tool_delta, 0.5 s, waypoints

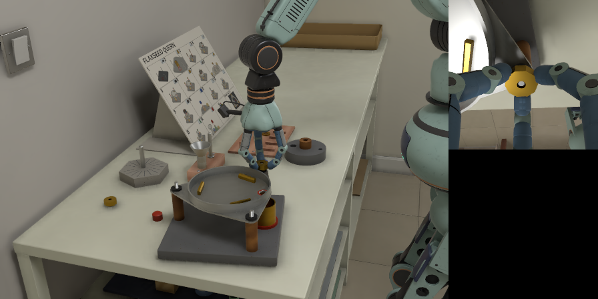R 61 526 1081, 0 100 0, 79 0 61, 24, tips 0 -21 146, 15 11 145, -18 9 146. Base. Camera 647, -2 41 91, 100 5 0

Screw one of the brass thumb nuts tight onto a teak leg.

R499499493500500507486t500503498i496497498m504497498
